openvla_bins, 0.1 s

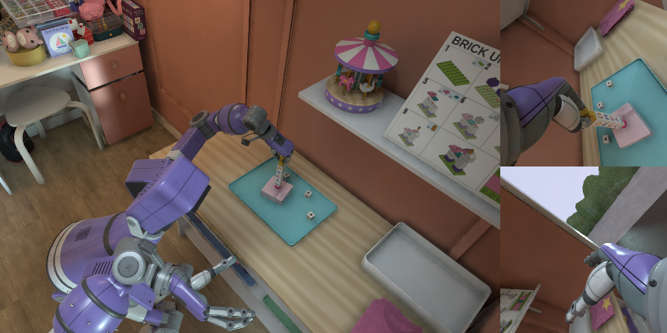R -22 244 716, 94 -18 30, 32 77 -55, 96, tips 15 -12 123, 21 106 124, 4 106 125, -13 107 122. L 122 -25 1340, 11 44 89, -87 -39 30, 2, tips 14 -35 124, 17 -57 125, 6 -45 63, -10 -43 56. Base. Camera 1922, 5 -67 -74

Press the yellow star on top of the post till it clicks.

128 128 128 128 128 128 255 128 128 128 128 128 128 128 128 128 128 128 128 128 127 127 128 127 128 0 128 128 128 128 128 128 128 128 128 128 128 128 128 128 128
